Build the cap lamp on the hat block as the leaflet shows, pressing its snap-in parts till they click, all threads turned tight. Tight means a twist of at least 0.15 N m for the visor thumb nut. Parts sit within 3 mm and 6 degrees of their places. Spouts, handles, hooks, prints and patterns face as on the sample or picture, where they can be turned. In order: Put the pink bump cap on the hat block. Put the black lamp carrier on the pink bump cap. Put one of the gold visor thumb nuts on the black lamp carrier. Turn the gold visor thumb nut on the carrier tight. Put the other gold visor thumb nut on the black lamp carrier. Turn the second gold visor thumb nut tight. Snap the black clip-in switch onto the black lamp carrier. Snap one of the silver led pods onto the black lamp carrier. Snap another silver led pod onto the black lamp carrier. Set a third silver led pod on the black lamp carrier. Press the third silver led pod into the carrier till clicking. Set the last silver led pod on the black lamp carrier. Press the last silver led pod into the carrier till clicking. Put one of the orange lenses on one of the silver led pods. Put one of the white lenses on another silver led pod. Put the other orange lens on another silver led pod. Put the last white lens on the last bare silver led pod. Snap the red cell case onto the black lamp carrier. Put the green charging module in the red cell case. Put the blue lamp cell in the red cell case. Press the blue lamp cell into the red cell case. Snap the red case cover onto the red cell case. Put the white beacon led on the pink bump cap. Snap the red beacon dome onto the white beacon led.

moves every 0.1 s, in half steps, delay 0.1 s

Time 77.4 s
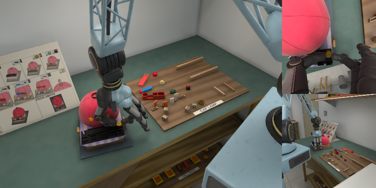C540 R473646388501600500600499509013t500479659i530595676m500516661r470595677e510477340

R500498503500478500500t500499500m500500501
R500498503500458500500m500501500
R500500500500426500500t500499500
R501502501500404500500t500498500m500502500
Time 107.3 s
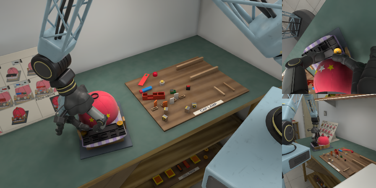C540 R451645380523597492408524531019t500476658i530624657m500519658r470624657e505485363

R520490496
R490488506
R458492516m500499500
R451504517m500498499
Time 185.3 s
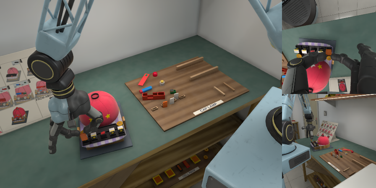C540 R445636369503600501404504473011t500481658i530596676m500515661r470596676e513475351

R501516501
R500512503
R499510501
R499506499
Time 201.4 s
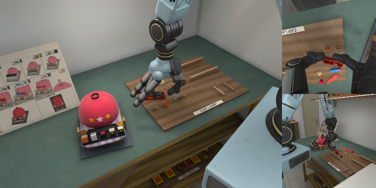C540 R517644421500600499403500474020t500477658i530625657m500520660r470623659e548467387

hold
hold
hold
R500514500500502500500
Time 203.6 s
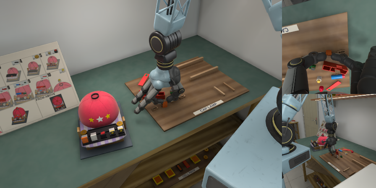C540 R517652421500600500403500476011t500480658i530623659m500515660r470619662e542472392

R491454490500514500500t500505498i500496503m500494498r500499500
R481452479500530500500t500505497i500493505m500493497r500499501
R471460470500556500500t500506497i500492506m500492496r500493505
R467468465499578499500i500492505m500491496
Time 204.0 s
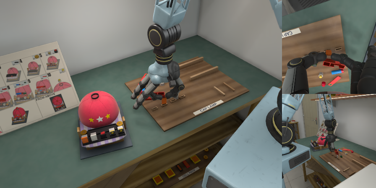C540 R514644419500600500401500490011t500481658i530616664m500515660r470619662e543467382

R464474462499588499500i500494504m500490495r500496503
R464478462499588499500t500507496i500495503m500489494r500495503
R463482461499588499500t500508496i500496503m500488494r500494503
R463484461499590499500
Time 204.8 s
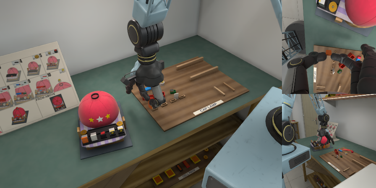C540 R499635403501600498461502592011t500481658i530604672m500515660r470604672e531464356

R461490459497592500500i500496502m500484491r500496502
R461490459500592500500
R461490459500592500500t500511493i500496502m500483490r500496502
R461490459499592501500
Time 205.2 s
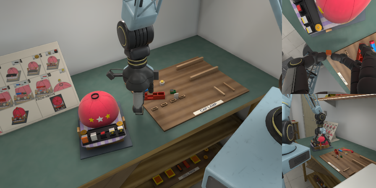C540 R492634395500600497518503598011t500481659i530600674m500515660r470600674e527465347

R461492459499592501500t500512493i500496502r500496502
R461494459499592501500
R460496458499590501500
R461500457499576501500
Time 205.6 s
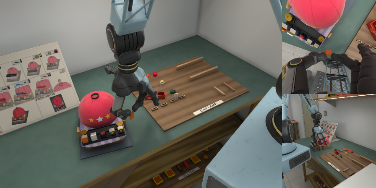C540 R483632386498600498579503561011t500481659i530596676m500515660r470596676e523467331

R461504459500560500500e477518438
R469512468500538500500e476520455
R480522478
R491520490
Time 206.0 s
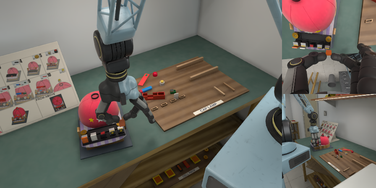C540 R476633378497600499596503528011t500481659i530596676m500515660r470596676e518471322

R497510497
hold
hold
R501500501500502500500
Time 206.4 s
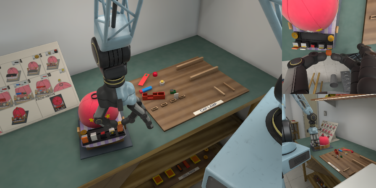C540 R476635378497600499596503528011t500481659i530596676m500515660r470596676e517472322

hold
R500500500
hold
R499506501500500497500
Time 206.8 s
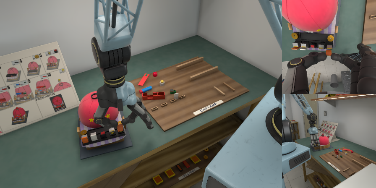C540 R476635378497600499596503527011t500481659i530596676m500515660r470596676e517472322

R499514501503500495500
R499516501503500495500
R500514500
R501512501
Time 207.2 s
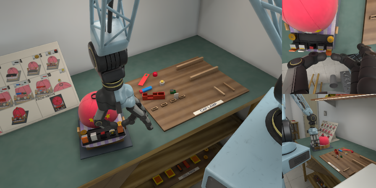C540 R476638378500600501596500527011t500481659i530596676m500515660r470596676e513475321

R501510501
R500506500
hold
R500504500
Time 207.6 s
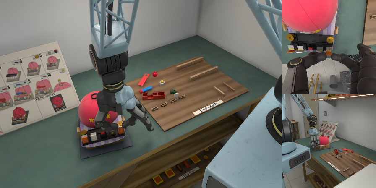C540 R476639378500600501596500527011t500481659i530596676m500515660r470596676e513475321

hold
hold
R500506500
R500510500
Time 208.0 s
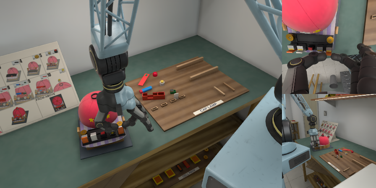C540 R476640378500600501596500527011t500481659i530596676m500515660r470596676e512475321

R500516500
R500516500
R500516500
R500518500
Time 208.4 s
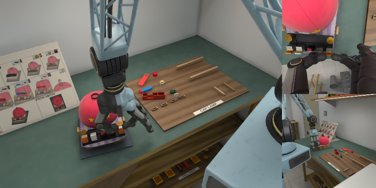C540 R476641378499600501596500527011t500481658i530596676m500516659r470596676e511476322

R500518500500500497500
R500514500
R501506499
R501498499
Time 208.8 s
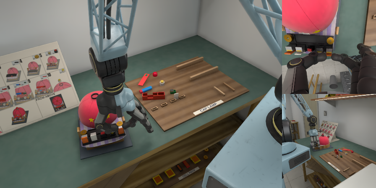C540 R476641378500600501596499527011t500481657i530596676m500516659r470596676e511477321

hold
hold
R501500501
hold
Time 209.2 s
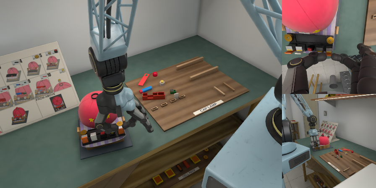C540 R476641378501600501596499527011t500481658i530596676m500516660r470596676e511476321

hold
R500500500t500506497m500490495
R500498500t500500499m500499500
R500494500t500499500m500501500
R500488500
R503476500t500498500m500502500
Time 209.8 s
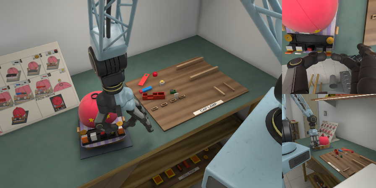C540 R476640378501600501596499527012t500481658i530596676m500516660r470596676e512476321

R507464505t500496500i500511494m500504500r500511494
R526458523i500519489m500504500r500517491
R548462548500502500500t500498500i500520488r500517490
R573478577500502497500i500517488r500515489
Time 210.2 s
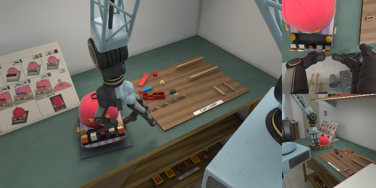C540 R479633381501600501596499527019t500478658i530609668m500520660r470609669e518471322

R590494592499502496500i500511492r500511492
R600508601500504494500i500507494r500509492e497498569
R603514604r500506495e491504575
R602516599502502496500e482514570
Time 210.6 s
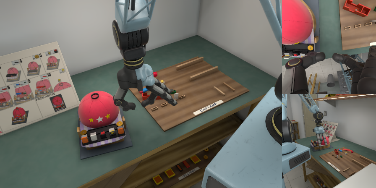C540 R497632400503600500597497525020t500477658i530623658m500520660r470622659e519470336

R596516596502502496500i500501499e480516571
R594520593502504493500e483520577
R592522592e489520584
R584524586502502496500
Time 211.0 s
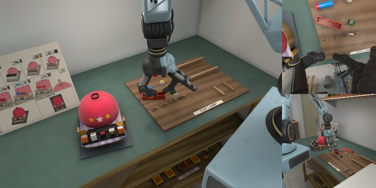C540 R517636419506600501597494523020t500477658i530624657m500520660r470625657e516473353

R575528575
R554532554503502497500
R532534533
R512526511501500499500
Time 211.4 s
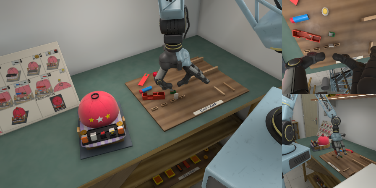C540 R529641432507600501597493522020t500477658i530624657m500520660r470625657e516476366

R503512503
hold
hold
hold
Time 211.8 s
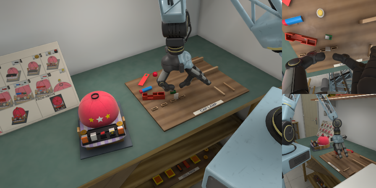C540 R531644434507600501597493522020t500477658i530624657m500520660r470625657e515478369

R500516500500502500500
R500532500500504500500
R499536501
R499528501500502500500
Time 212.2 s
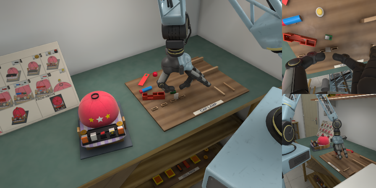C540 R531649434508600501598492521020t500477658i530624657m500520660r470625657e513481373

R500520500
R500516500
hold
hold
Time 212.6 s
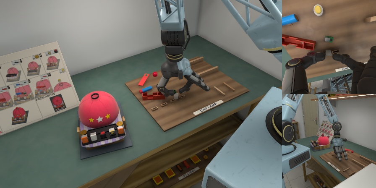C540 R531653434508600501598492520020t500477658i530624657m500520660r470625657e512483376

hold
Rt500504500m500496500
Rt500505500m500495500
Rt500505500m500495500
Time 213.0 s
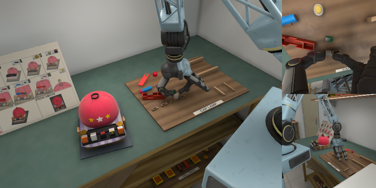C540 R531653434507600501598493520016t500479658i530624657m500519660r470625657e512483376

Rt500504500m500495500
Rt500500499m500497498
Rt500501498i500497503m500495497r500496503
R500494500t500503498i500495505m500494497r500495504
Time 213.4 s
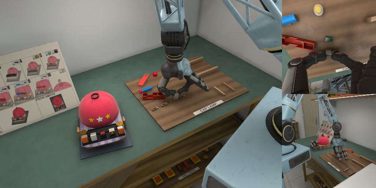C540 R531652434507600501598493520011t500481658i530624657m500516660r470625657e512483376

R501478499i500493506r500494505
R492460491t500504498i500495504m500493497r500494505
R476448476t500505498r500493505
R452446455t500505497i500496503m500492496r500493505e516460424
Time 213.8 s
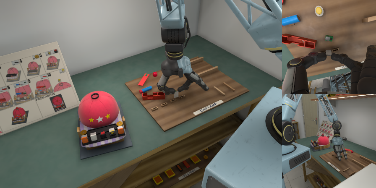C540 R530648433507600501598493520011t500481658i530618663m500515660r470618662e514480372

R429452432499498501500t500506497i500495503m500491496r500494504e538450431
R413460417498496504500i500495504m500490496r500495503e549450441
R403470412498496504500t500507496i500495504m500489495r500495503e532464434
R398476409498496504500t500508496i500495503m500488494r500496503
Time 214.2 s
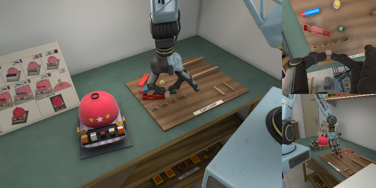C540 R515638419506600501597494522011t500481658i530613667m500515661r470609668e521470354

R395480406498496504500i500498501m500487493r500496503
R398482406498496504500t500509496i500499500r500496502
R398482406498496504500t500509495i500496502m500486492r500496502
R398484406498496504500
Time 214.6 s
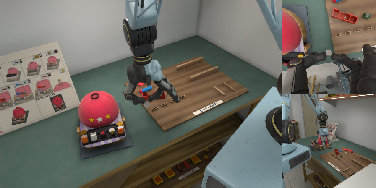C540 R494634400503600501597496524011t500481658i530609669m500515661r470604672e521468338

R400486409498496504500t500510494i500493504m500484491r500497502
R410492417t500511494i500494503r500496502
R422500430498498504500i500494503m500483490r500496502
R442512450t500512493i500495502m500482490r500496502
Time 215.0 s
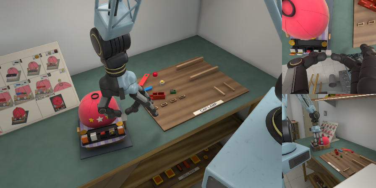C540 R475631382502600501597498526011t500481659i530601673m500515661r470600674e519470326

R469522471
R487522488i500497502r500496502
R496514498
hold
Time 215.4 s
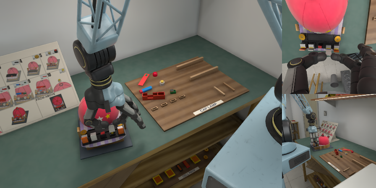C540 R468635376501600501596499526011t500481659i530597675m500515661r470596676e515473324

hold
hold
R500506500499500501500
R500514500
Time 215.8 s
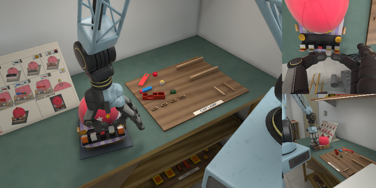C540 R468635376500600500596500527011t500481659i530596676m500515661r470595676e515473325

R501518501500500503500
R501516501500500503500
R501512501
R500510500
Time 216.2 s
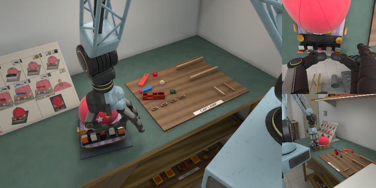C540 R469639376499600500596501527011t500481659i530596676m500515661r470595676e514474327

R500508500
hold
R499504501
hold
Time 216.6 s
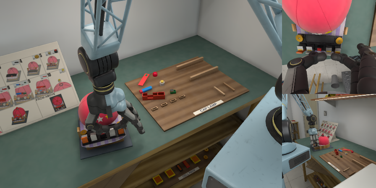C540 R469640376499600500596501526011t500481659i530596676m500515661r470595676e513474328

hold
hold
hold
R500504500
hold
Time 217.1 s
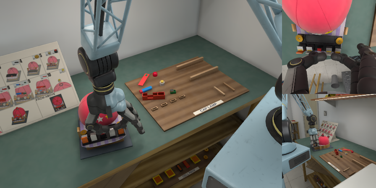C540 R469640376499600500596501526011t500481659i530596676m500515661r470595676e513474328

R499504501
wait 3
Rt500506497i500499500m500491496
R501502501t500501500i500501500m500499500
R500498500t500499500i500501500m500501500
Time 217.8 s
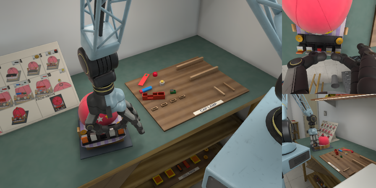C540 R468640376499600500596501526011t500481659i530595676m500515661r470595676e513474328

R500494500
R501488501t500498500i500499500m500502500
R504486502500500497500t500497500i500506497m500503500r500507497
R514488498502500490500t500496500i500515491m500505500r500517491
